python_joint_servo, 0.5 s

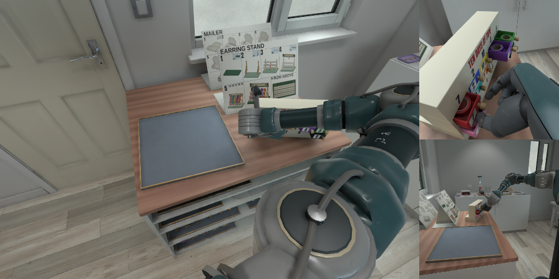R joints 81 106 -110 119 -147 94 3, 263 -614 920, 39 -52 -76, -80 -59 0, 13, tips 15 27 124, 15 67 126, 6 44 72, -10 41 64, -22 40 57. Torso joints 701. Base. Head -50 48. Camera 101 -67 1421, 43 -51 -74, -77 -64 0
arm.servo_j([1.420, 1.847, -1.927, 2.081, -2.566, 1.645, 0.045])
arm.gripper.move(0.013)
arm.move_thumb(0.015, 0.027, 0.124)
arm.move_index(0.015, 0.067, 0.126)
arm.move_middle(0.006, 0.044, 0.072)
arm.move_ring(-0.010, 0.041, 0.064)
arm.move_little(-0.022, 0.040, 0.057)
torso.move(0.701)
base.move(0.000, 0.000, 0.000)
head.move(-0.872, 0.833)

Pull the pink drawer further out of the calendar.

arm.servo_j([1.402, 1.858, -1.947, 2.131, -2.580, 1.660, 0.093])
arm.move_thumb(0.016, 0.028, 0.124)
arm.move_index(0.015, 0.066, 0.126)
arm.move_middle(0.006, 0.044, 0.074)
arm.move_ring(-0.010, 0.040, 0.065)
arm.move_little(-0.022, 0.040, 0.059)
torso.move(0.700)
